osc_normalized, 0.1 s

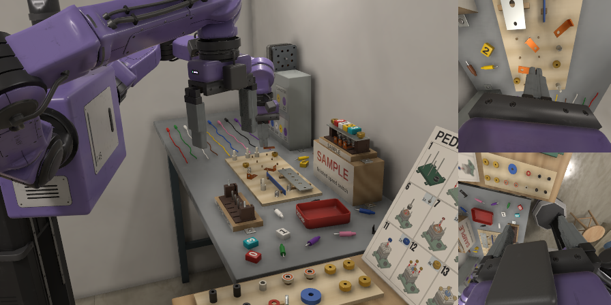R 410 -246 314, 1 0 -100, -76 -65 0, 94. L 499 347 85, 1 0 -100, -100 -6 -1, 1. Base. Camera 441 -968 545, -3 94 -35, 100 1 -6

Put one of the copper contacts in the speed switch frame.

[0.000, 0.000, 0.000, 0.000, 0.000, 0.000, -1.00, -0.052, -0.130, 0.025, -0.002, 0.004, 0.030, 1.00, 0.000, 0.000, 0.000]
